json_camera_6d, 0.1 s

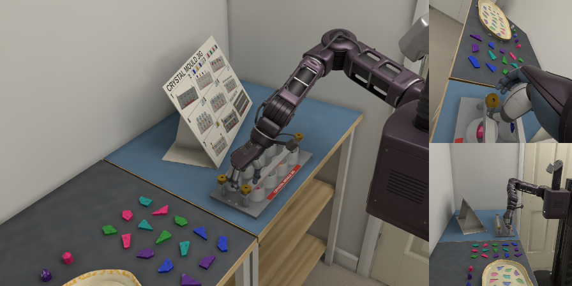R 81 103 1020, 6 82 56, -92 27 -29, 36, tips 13 15 104, 20 64 105, 5 64 106, -8 34 55, -18 32 50. Base. Camera 759, -6 -82 -57
{"arm": {"position": [0.081, 0.103, 1.020], "rotation": [0.385, 0.501, -0.775, -0.921, 0.266, -0.285], "gripper": 0.036, "thumb": [0.013, 0.015, 0.104], "index": [0.020, 0.064, 0.105], "middle": [0.005, 0.064, 0.106], "ring": [-0.008, 0.034, 0.055], "little": [-0.018, 0.032, 0.050]}, "base": [0.000, 0.000, 0.000]}

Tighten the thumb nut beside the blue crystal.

{"arm": {"position": [0.056, 0.082, 1.028], "rotation": [0.404, 0.495, -0.769, -0.912, 0.280, -0.299], "gripper": 0.036, "thumb": [0.013, 0.015, 0.104], "index": [0.020, 0.063, 0.105], "middle": [0.005, 0.064, 0.105], "ring": [-0.008, 0.034, 0.055], "little": [-0.018, 0.032, 0.049]}, "base": [0.000, 0.000, 0.000]}
